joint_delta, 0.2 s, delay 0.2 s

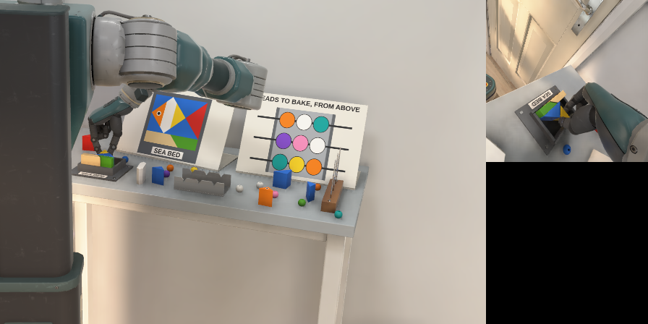R joints 67 38 -78 79 106 -62 -60, 560 -60 47, 0 3 -100, -1 100 3, 2, tips 15 34 125, 16 57 126, 7 45 63, -10 42 56, -22 42 51. Torso joints 727. Base. Camera -1081 -189 606, 94 -12 -33, -11 -99 6

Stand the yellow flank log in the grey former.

R499500500499500500499501t500498500i500501500m500500500r500500500l500500501
